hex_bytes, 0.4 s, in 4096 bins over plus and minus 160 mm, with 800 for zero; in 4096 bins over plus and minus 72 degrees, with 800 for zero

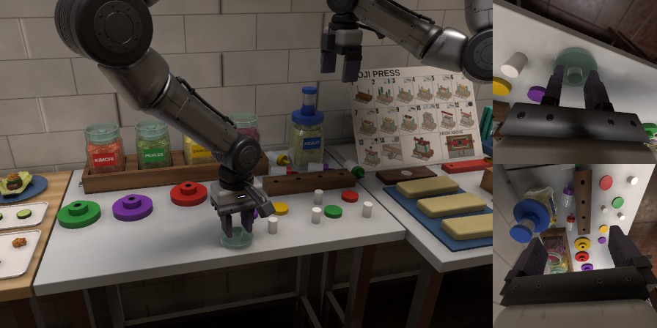R 228 216 965, 0 100 -1, 31 -1 -95, 94. L -19 476 681, 0 100 0, -92 0 -40, 34. Base. Camera 515, 0 44 90, 100 0 0

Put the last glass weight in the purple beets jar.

80080080080080080000080280187C800800800A37800800800
